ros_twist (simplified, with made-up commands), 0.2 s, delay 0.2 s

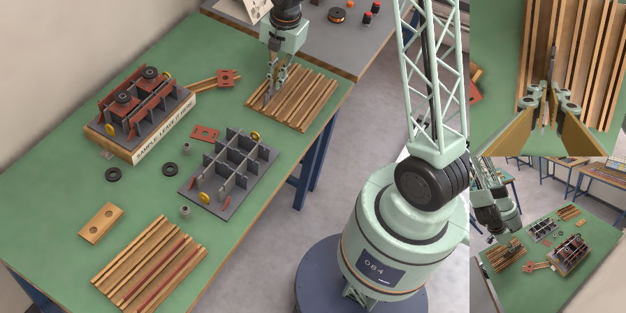R -175 -540 892, 0 0 -100, -2 100 0, 5. Base. Camera 878 -60 2001, -52 -31 -80, -54 84 3

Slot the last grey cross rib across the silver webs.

twist: {linear: {x: 0.118, y: 0.013, z: 0.119}, angular: {x: -0.01, y: 0.00, z: 0.43}}
gripper: {position: 0.000}
cmd_vel: {linear: {x: 0.000, y: 0.000}, angular: {z: 0.00}}
